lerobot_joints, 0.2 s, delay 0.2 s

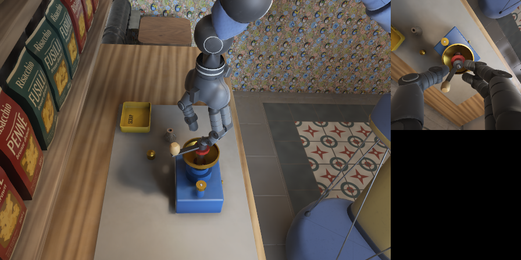R joints 126 28 -120 97 -75 29 38, 797 -161 260, 1 -1 -100, -46 89 -1, 28, tips 0 -26 176, 15 25 178, -15 25 178. Torso joints 592. Camera 1049 345 843, -29 -63 -72, -93 36 7
{"j1.pos": 126.4, "j2.pos": 27.9, "j3.pos": -119.9, "j4.pos": 97.1, "j5.pos": -75.3, "j6.pos": 29.2, "j7.pos": 37.5, "grip.pos": 19, "thumb_x.pos": 0.0, "thumb_y.pos": -25.9, "thumb_z.pos": 176.3, "index_x.pos": 15.2, "index_y.pos": 25.3, "index_z.pos": 178.0, "middle_x.pos": -15.2, "middle_y.pos": 24.8, "middle_z.pos": 177.6, "t1.pos": 592.5}

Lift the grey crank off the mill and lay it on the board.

{"j1.pos": 127.3, "j2.pos": 27.5, "j3.pos": -122.3, "j4.pos": 98.4, "j5.pos": -71.9, "j6.pos": 29.6, "j7.pos": 43.3, "grip.pos": 19, "thumb_x.pos": 0.0, "thumb_y.pos": -26.0, "thumb_z.pos": 176.2, "index_x.pos": 15.2, "index_y.pos": 25.3, "index_z.pos": 178.0, "middle_x.pos": -15.2, "middle_y.pos": 24.1, "middle_z.pos": 177.5, "t1.pos": 591.3}
